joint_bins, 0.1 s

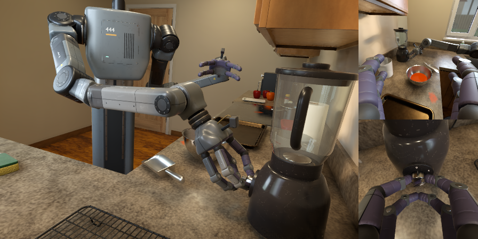R joints 51 -4 -41 52 -147 53 -89, 816 207 74, 53 43 -73, 56 -82 -8, 25, tips 22 -22 175, 22 23 175, -22 7 170, -22 -7 170. L joints -35 -5 76 131 -62 92 -157, 288 426 321, 85 -51 -13, -52 -86 2, 151, tips 22 88 176, 22 -88 176, -22 -88 176, -22 88 176. Torso joints 760. Camera 1263 -164 372, -89 37 -25, 37 93 7

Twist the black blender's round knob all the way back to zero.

134 130 115 129 123 129 135 18 128 128 128 128 128 128 128 128 128 128 128 128 128 128 128 128 128 128 128 255 128 128 128 128 128 128 128 128 128 128 128 128 128
